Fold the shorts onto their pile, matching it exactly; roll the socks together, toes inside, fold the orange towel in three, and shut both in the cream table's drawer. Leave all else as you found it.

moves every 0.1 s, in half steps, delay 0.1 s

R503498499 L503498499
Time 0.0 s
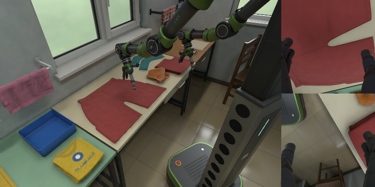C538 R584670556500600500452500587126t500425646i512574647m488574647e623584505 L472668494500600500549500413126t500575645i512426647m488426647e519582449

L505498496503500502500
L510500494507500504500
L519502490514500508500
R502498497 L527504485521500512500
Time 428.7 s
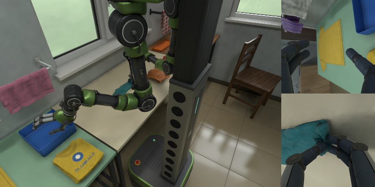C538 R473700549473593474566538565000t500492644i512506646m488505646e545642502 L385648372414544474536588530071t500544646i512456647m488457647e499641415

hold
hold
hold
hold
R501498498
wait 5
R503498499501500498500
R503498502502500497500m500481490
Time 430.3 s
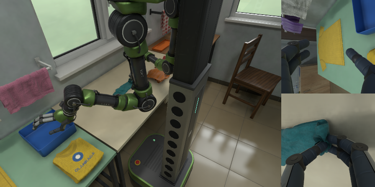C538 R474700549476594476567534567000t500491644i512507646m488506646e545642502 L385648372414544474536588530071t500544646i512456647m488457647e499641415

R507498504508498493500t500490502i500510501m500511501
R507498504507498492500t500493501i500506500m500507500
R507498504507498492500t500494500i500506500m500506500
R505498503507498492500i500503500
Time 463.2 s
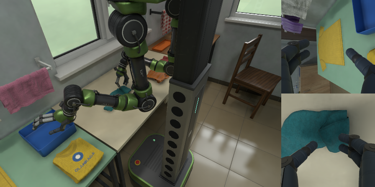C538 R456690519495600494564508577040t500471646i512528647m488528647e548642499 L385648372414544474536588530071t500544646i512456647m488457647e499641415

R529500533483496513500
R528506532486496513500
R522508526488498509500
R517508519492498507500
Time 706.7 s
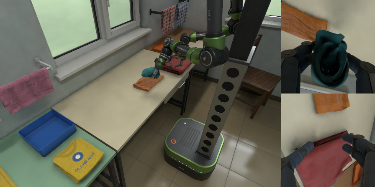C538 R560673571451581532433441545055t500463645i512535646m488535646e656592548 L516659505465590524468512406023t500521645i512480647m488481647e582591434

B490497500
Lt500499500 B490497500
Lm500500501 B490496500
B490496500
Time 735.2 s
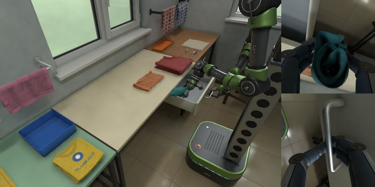C538 R642734537443573538439431540000t500498642i512503644m488503644e709622565 L569693492465591524468512406023t500520646i512480647m488480647e635625421

hold
hold
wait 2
R511496493 Lm500501500
R518496489498502499500 Lt500500499
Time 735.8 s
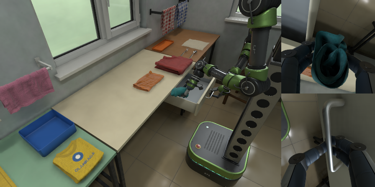C538 R643734537443573537439432540000t500498642i512503644m488503644e708622567 L569693492465591524468512406023t500520646i512480647m488480647e635625421

R521494487
R521494487498500496500
R521494487 Lt500500501
R520494486498500496500t500517490i500482490m500483491 Lt500500501
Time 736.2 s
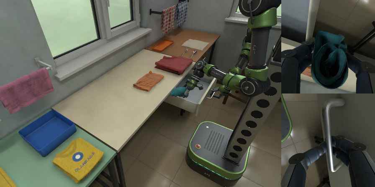C538 R645734535444574537438433541000t500498642i512503644m488503644e707621569 L569693492465591524468512406023t500520645i512480647m488481647e635625421

hold
R511494493
hold
hold
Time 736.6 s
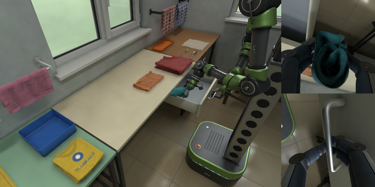C538 R647734534445576536437435542000t500498643i512503644m488503644e706621570 L569693492465591524468512406023t500521646i512480647m488481647e635625421

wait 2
R511496493
R515496490 Lt500499499
R519494488
R520494486499500497500
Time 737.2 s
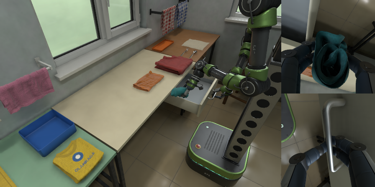C538 R648734534445576536437435542000t500498643i512503645m488503644e705621571 L569693492465591524468512406023t500521645i512480647m488481647e635625421

R520494486
R519494488
R515494490
hold
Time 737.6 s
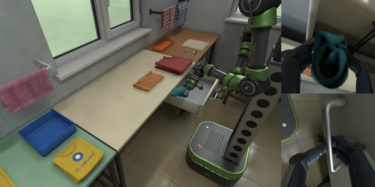C538 R650734532446576536436436542000t500498643i512503645m488503644e702621573 L569693492465591524468512406023t500520645i512480647m488481647e635625421

hold
Lt500500501
R507494495
L503498499
L508498507
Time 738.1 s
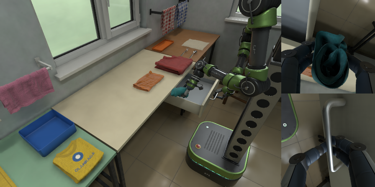C538 R650734532446576536436436542000t500498643i512503645m488503644e701621573 L569693492465591524468512406023t500521646i512480647m488481647e635625421

L512498516
L519500527500502500500
L525500537t500499499
L531500546499502502500
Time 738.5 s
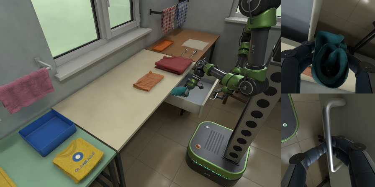C538 R650734532446576536436436542000t500498643i512503645m488503644e701621574 L570693495465590524468512406023t500521646i512480647m488481647e633625421

L536502550499502502500
L535502552500504500500
L535504552498504499500
L533504551
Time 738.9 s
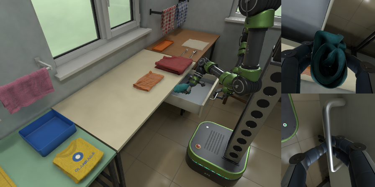C538 R650734532446577536436436542000t500498643i512503645m488503644e701621574 L577694505464590524466511407023t500520645i512480647m488481647e626627427

L533506551
L533506551500504500500
L533508551
L532516553499504502500
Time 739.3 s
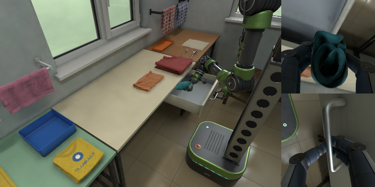C538 R650734532446577536436436542000t500498643i512503645m488503644e701621574 L582695513465591523465510407023t500520645i512480647m488481647e623629433

L534522554
L532530553500504500500
Ri500481489m500482490 L529534546500504500500
L521538535
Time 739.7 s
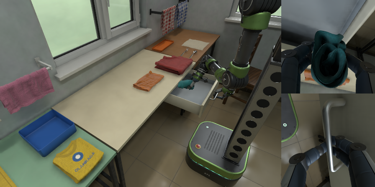C538 R650734532446577536436436542000t500498643i512503645m488503644e701621574 L587699524464590523463509408023t500520645i512480647m488481647e621630442

L514540524498502499500
L507548516m500501499
L504552509500502500500
L501554505t500500501
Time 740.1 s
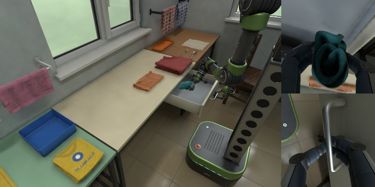C538 R650734532446577536436436542000t500498643i512503645m488503644e701621574 L590708530465591523462508408022t500520645i512480647m488481646e620630451

L501552503
L502544501
L500534500
L501520498
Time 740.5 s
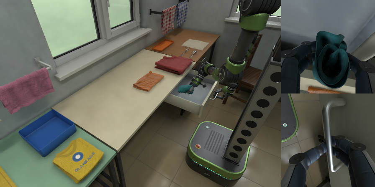C538 R650734532446577536436436542000t500498643i512503645m488503644e701621574 L590717531465591523461509408023t500521646i512480647m488481646e620629455

Lt500500499m500500501
hold
hold
hold
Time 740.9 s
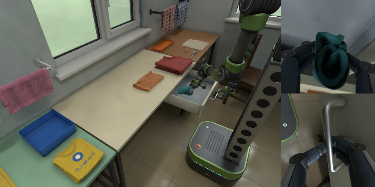C538 R650734532446577536436436542000t500498643i512503645m488503644e701621574 L590719531465591523461509408023t500521646i512480647m488480647e620629456

hold
Lt500499500
L502498497
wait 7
L500502496
L500508496
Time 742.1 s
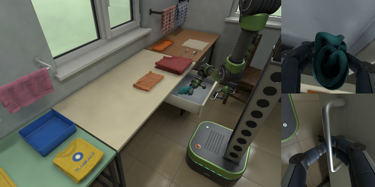C538 R650734532446577536436436542000t500498643i512503645m488503644e701621574 L590719530465591523461509408023t500520646i512480647m488481647e620629456

L499514495
L498520496499500497500
L496524495
L495526497499500497500
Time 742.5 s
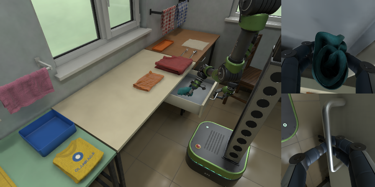C538 R650734532446576536436436542000t500498643i512503645m488503644e701621574 L590722530465591523461509408023t500520646i512480647m488481647e620629457

L498528496
L498528499498500499500
L498528499499500497500
L498528499498500496500
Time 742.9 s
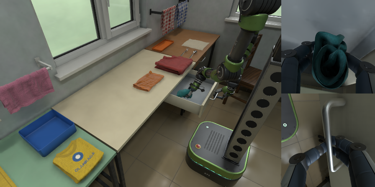C538 R650734532446577536436436542000t500498643i512503645m488503644e701621574 L589728530467592522461508408023t500520646i512480647m488481647e619629461

L499528502497500494500
L501528505495500493500
L505526507493500492500
L507522508493500492500
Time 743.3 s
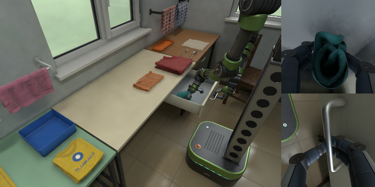C538 R650734532446577536436436542000t500498643i512503645m488503644e701621574 L589733531470593520462508408023t500520646i512480647m488481647e618627468

L505516507
Rt500516491 L504510505498500496500
L502504501499500497500
Rm500484492 L502500501
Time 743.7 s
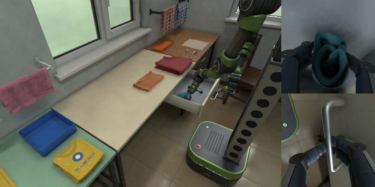C538 R650734532446577536436436542000t500498643i512503645m488503644e701621574 L589736532473595517462506408023t500520646i512480647m488481647e618626473

hold
hold
hold
hold
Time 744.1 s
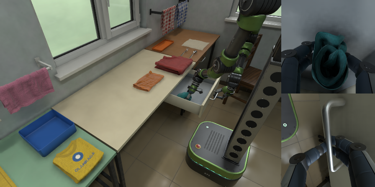C538 R650734532446577536436436542000t500498643i512503645m488503645e701621574 L589737532474595517462507408023t500520646i512480647m488481647e618626474

hold
hold
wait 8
L500504500494500490500
L500508504488500481500t500502499i500498500m500498499
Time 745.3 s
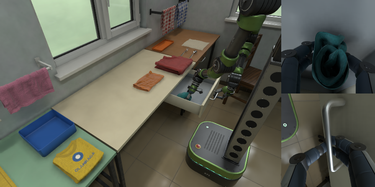C538 R650734532446577536436436542000t500498643i512503645m488503645e701621574 L589737532475595517462507408023t500520646i512480647m488481647e617626475

L500506504488500484500
Lt500503500m500498500
hold
R507496495500500500500 Lt500503501i500497500m500497500
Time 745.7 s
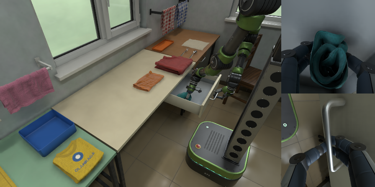C538 R650734532446577536436436542000t500498643i512503645m488503645e701621574 L589738533483598511462504407027t500523645i512478647m488479647e615623481

hold
hold
hold
Rt500520487 Lt500503500i500497500m500497500
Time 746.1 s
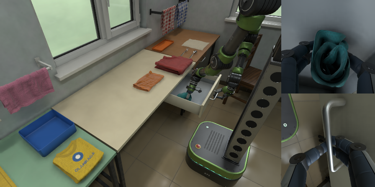C538 R650734532446577536436436542000t500498643i512503645m488503645e701621574 L589738533483598511462504407032t500525646i512476647m488476646e615623481

hold
hold
Ri500480489
Lt500502500i500497500m500497500
Rm500483491
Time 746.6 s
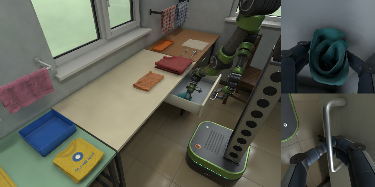C538 R650734532446577535436436542000t500498643i512503645m488503645e701621574 L589738533483598511462504407038t500528646i512473647m488473647e615623481

Li500498500m500498500
hold
Lt500503500i500497500m500497500
hold
Li500498500m500498500
